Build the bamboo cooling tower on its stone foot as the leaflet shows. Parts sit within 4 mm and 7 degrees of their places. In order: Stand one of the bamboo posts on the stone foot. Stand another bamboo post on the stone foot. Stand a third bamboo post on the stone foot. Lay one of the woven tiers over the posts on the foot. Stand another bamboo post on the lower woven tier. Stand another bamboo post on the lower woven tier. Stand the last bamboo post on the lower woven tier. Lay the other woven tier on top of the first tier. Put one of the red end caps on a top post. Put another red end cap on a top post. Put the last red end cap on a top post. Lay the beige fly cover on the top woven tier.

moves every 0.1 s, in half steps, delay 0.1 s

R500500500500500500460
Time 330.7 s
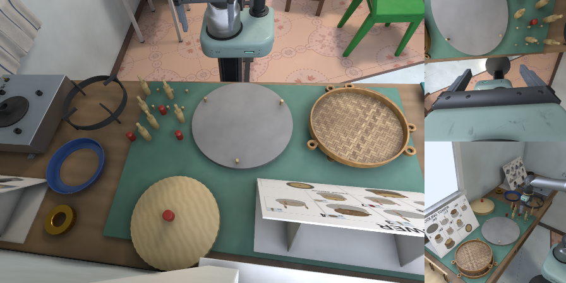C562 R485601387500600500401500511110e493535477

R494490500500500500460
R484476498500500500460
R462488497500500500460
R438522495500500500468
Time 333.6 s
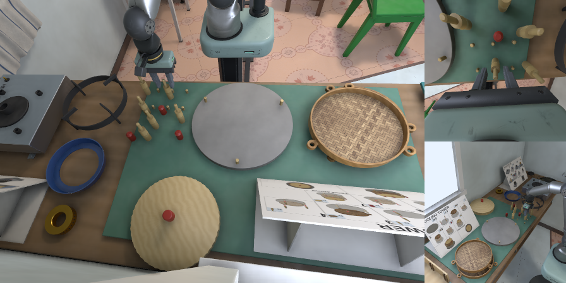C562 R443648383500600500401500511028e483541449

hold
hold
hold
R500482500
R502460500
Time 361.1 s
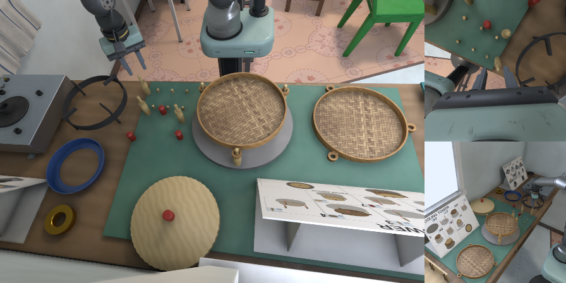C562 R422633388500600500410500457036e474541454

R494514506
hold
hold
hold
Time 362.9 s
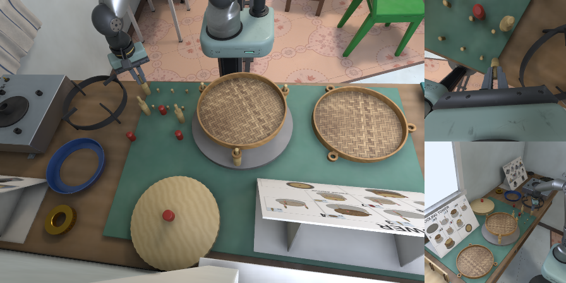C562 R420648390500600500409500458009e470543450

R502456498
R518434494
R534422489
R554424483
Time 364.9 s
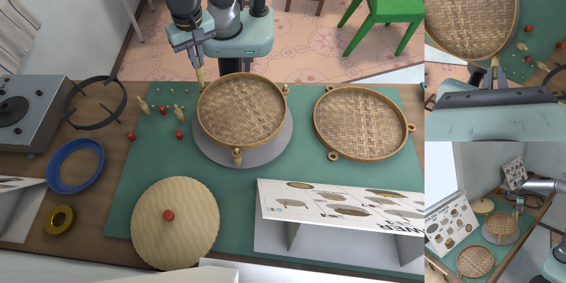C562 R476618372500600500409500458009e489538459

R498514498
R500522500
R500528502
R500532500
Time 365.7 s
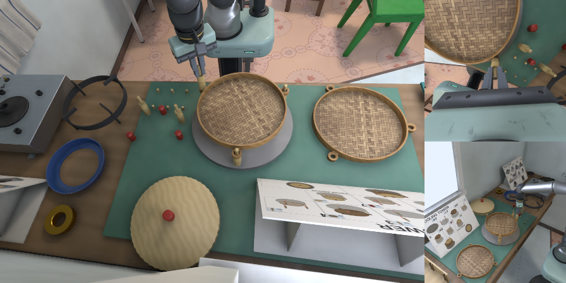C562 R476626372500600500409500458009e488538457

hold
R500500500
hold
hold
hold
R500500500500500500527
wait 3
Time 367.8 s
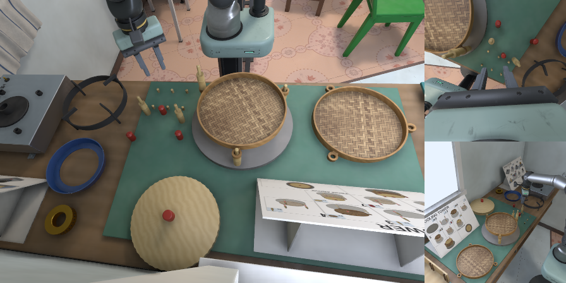C562 R444618369504600493409501458036e481540454

R420554490494500500500
R428560493494500500500
R442560495494500498500
R464550497
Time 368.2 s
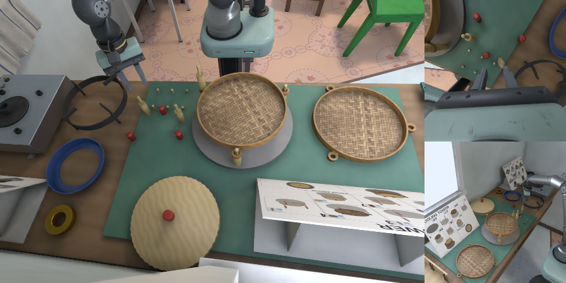C562 R427630367506599489409500457036e472544446

R484534500
R496516500
hold
hold
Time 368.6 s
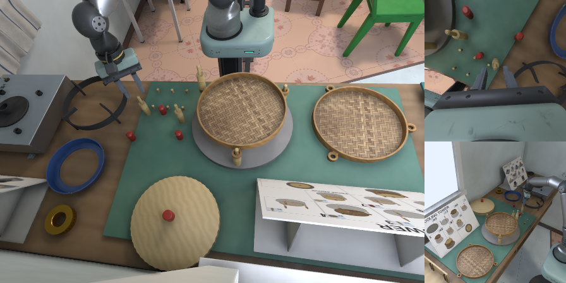C562 R423636367506599488410500457036e468546443

R500528500
R500554500
R500554500
R500540500
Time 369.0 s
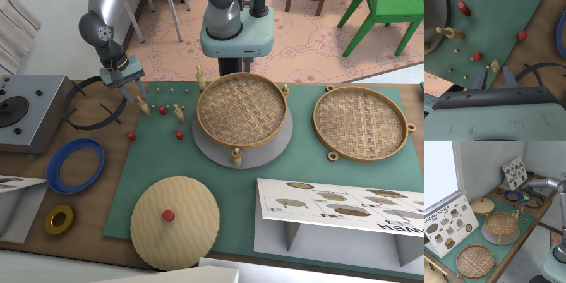C562 R423644367506599488410500457036e467548442

R500522500
hold
hold
R500500500500502500464
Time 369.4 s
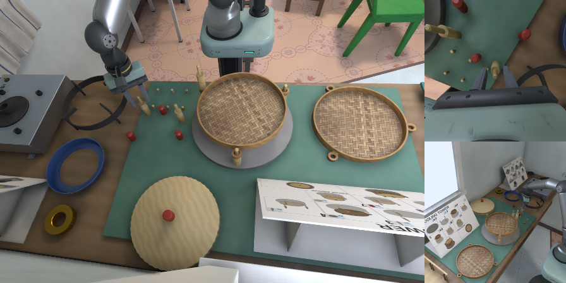C562 R423648367506599488410500457036e466549440

hold
hold
hold
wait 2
R500476500
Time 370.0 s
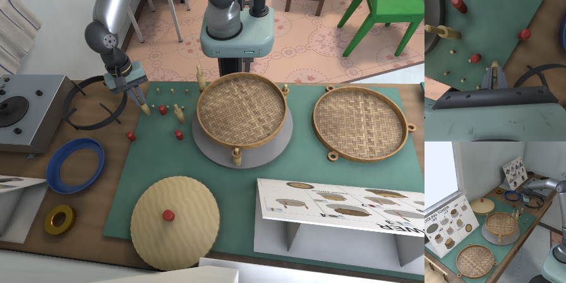C562 R423648367506599488409500458009e466549440

R504450498
R518428488
R539418473
R561426457
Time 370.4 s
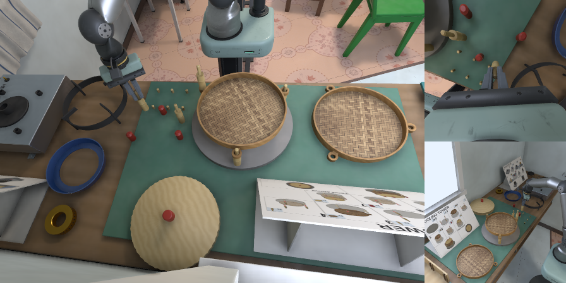C562 R425638366506599488409500458009e468547443

R575444447
R583456442
R585464440
R585470440
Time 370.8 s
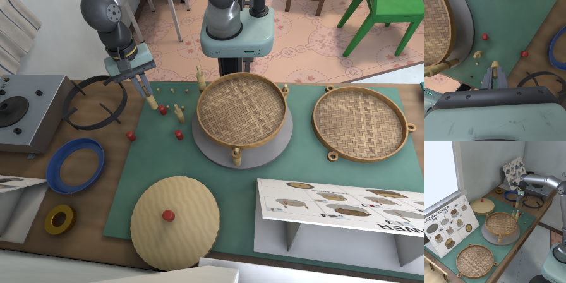C562 R441624355506599488409500458009e475545442

R587472440
R589476440
R589478438
R589480438
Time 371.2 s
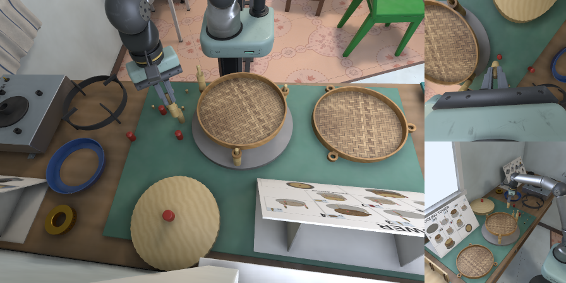C562 R460618341506599488409500458009e479548435

R589482438
R589486436
R589490436
R589496438
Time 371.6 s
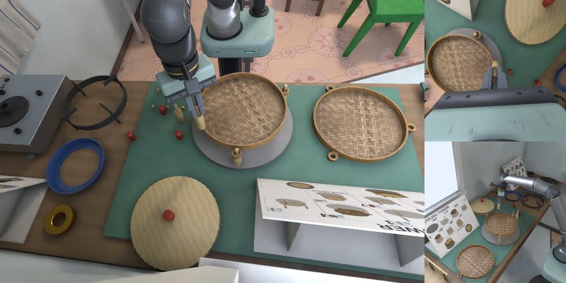C562 R480614327506599488409500458009e485554424

R583504442
R561518455
R539526473
R516516488
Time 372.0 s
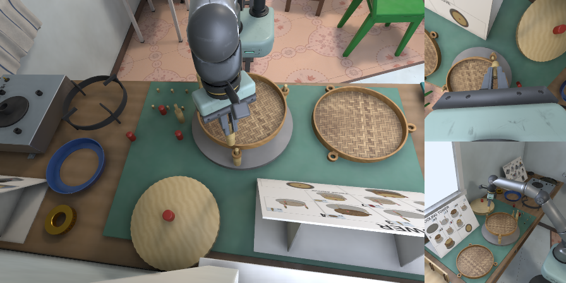C562 R498615315506599488409500458009e492564412

R504506498
hold
hold
R500504500
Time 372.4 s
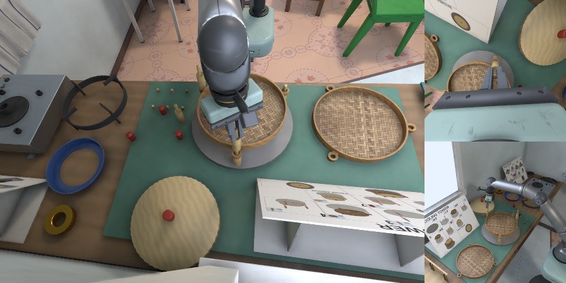C562 R500617313506599488409500458009e493565411

R500512500
R500522500
R500530500
R500532500
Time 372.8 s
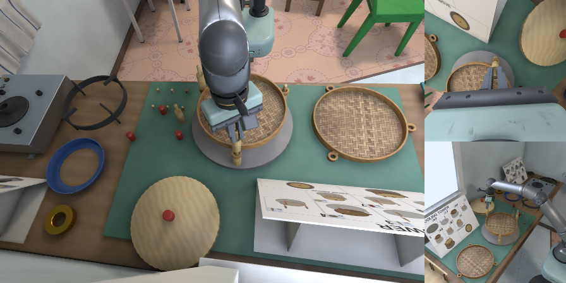C562 R500620313506599488409500458009e493565411

R500528500
R500516500
hold
hold
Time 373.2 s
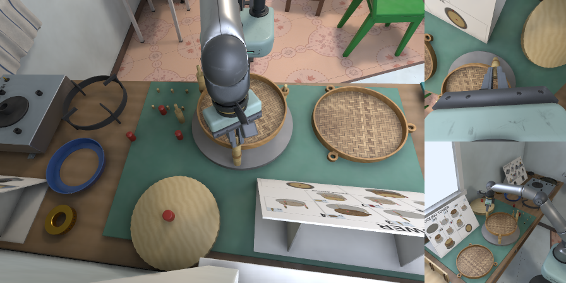C562 R500625313506599488409500458009e493565411

R500502500500500500527
hold
hold
hold
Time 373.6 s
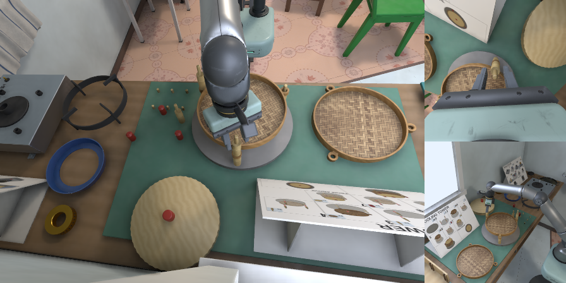C562 R500626313506599488409500458036e493565411

R500488500
R500464500
R490446510502500500500
R471438527
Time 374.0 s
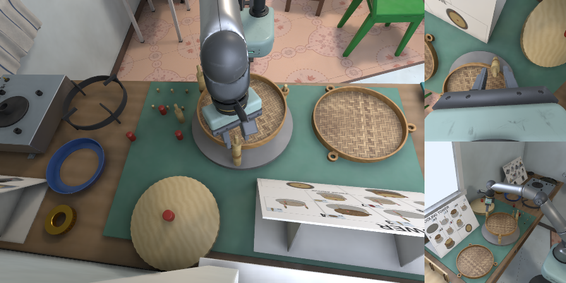C562 R500622313506599488409500458036e493565411

R449454547504500502500
R435486563506500504500
R431514567506500502500
R429526569506500502500
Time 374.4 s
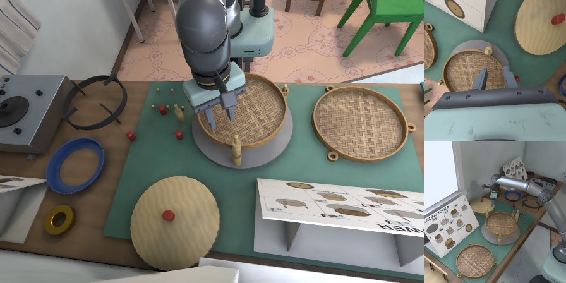C562 R490613323504599490409500458036e489558419

R429534569506500502500
R431538567506500504500
R431538565506500504500
R433540565506500502500
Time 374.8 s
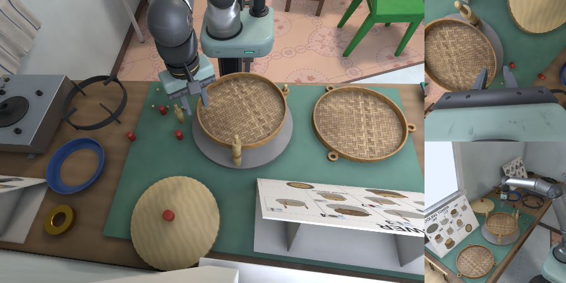C562 R474621338502600494409500458036e484550430

R435546563506500502500
R437548561506500502500
R449546549504500502500
R467540531504500502500
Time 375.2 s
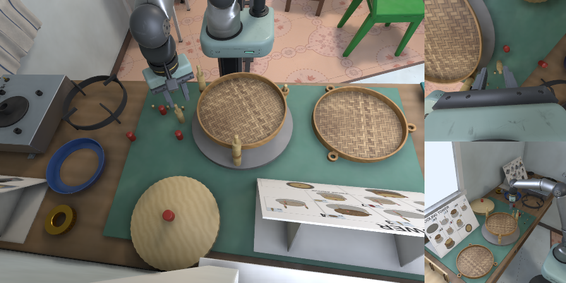C562 R459631352501600499409500458036e481547437

R484528516
hold
R498502502
hold
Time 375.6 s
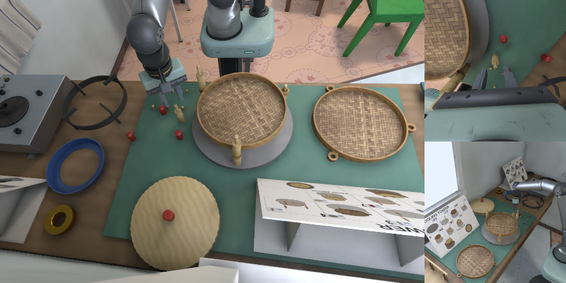C562 R455637357500600500409500458036e479546438

hold
R500528500
R500554500
R500554498
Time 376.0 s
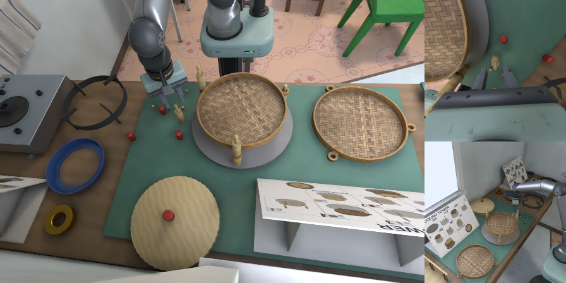C562 R455641357500600501409500458036e479547437

R500540500
R500522500
hold
hold
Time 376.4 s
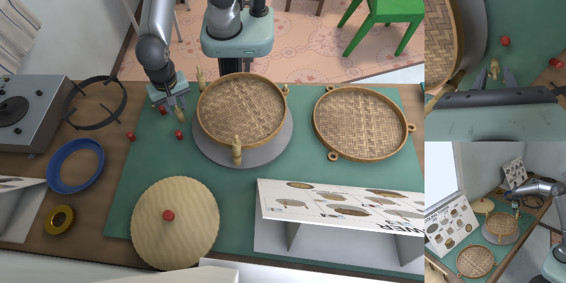C562 R455648357500600500409500458036e478549434

R500500500500500500464
hold
hold
hold
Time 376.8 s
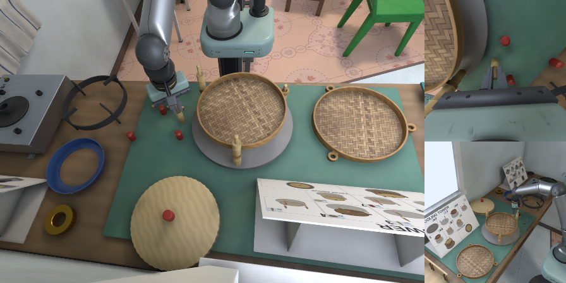C562 R455648357500600500409500458009e478549434

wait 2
R500476500
R504450500
R514424502
R524408502
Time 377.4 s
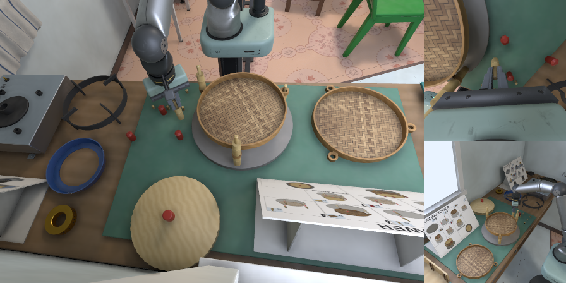C562 R455641357500600500409500458009e479548436

R542404503
R562414505
R578430506
R590442508
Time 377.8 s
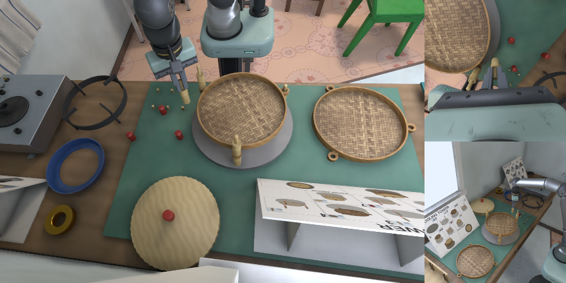C562 R466621358500600500409500458009e484543443

R598458508
R602470508
R604482508
R608488510
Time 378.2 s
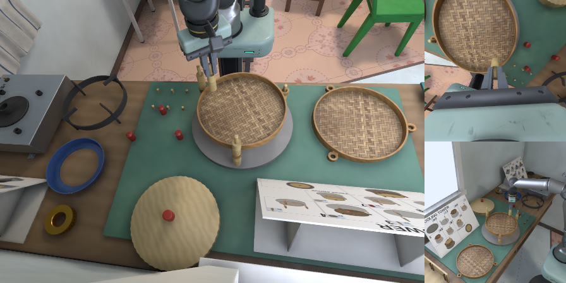C562 R488612359500600500409500458009e490541448

R610492510
R608496508
R606500508
R606504510
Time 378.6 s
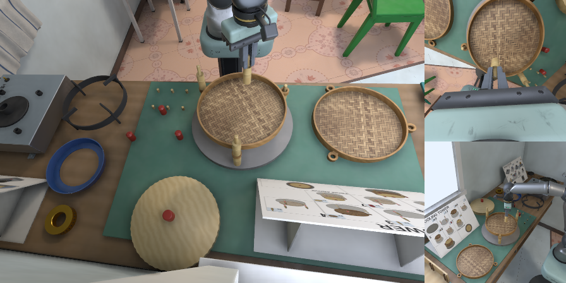C562 R512611362500600500409500458009e495540450

R604512510
R600520508
R572528505
R542532503
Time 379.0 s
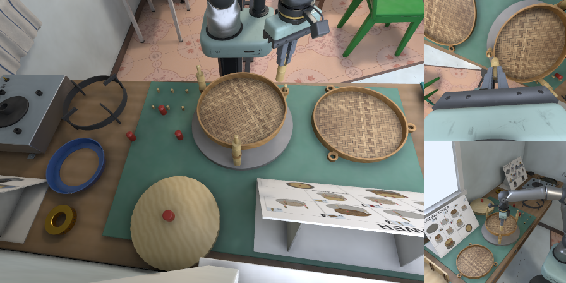C562 R535614364500600500409500458009e500542447

R516520502
R504506500
hold
hold
R500506500
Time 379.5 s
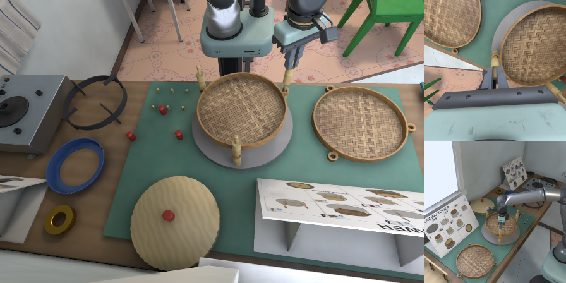C562 R538618364500600500409500458009e502542445

R498514500
R498522500
R500528498
R500532498
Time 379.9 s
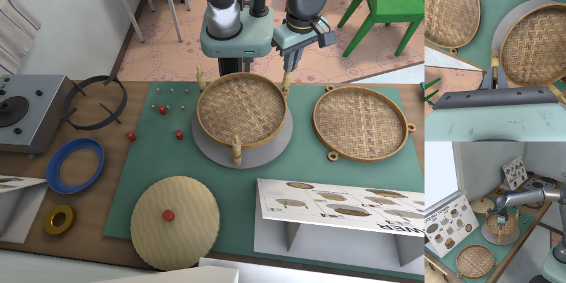C562 R538620364500600500409500458009e502543445

R500530500
R500516500
hold
hold
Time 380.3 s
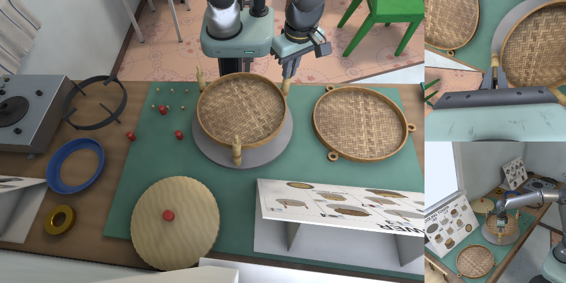C562 R538626364500600500409500458009e502543443

R500500500
hold
hold
hold
R500500500500500500527
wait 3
